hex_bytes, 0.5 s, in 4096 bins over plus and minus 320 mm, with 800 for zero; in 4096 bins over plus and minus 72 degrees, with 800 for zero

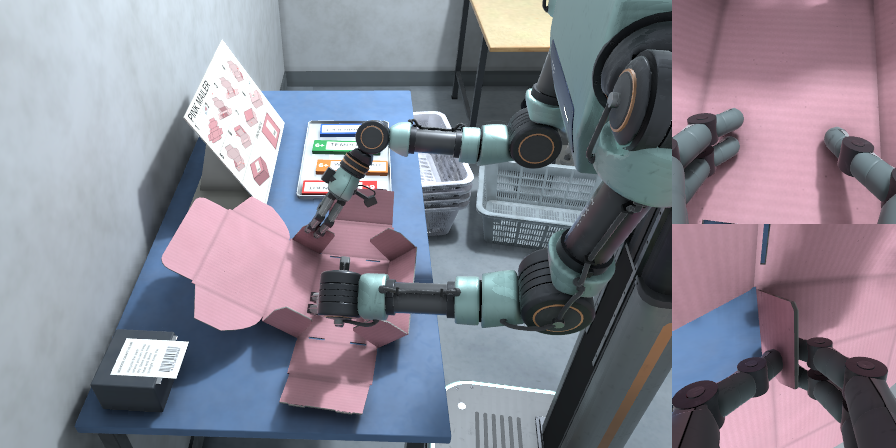R -66 801 925, -55 76 -35, 8 -37 -93, 0, tips 0 -8 144, 12 6 146, -12 6 146. L -7 855 741, 1 81 58, 99 8 -12, 62, tips 0 39 145, 12 -38 147, -12 -42 146. Base. Camera 877, -2 65 76, 100 2 0

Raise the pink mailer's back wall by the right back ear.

8F783578D7FF74A7AFFFF8008008008008008008008008008018027FF800800800834800800800800800800800800800800800800
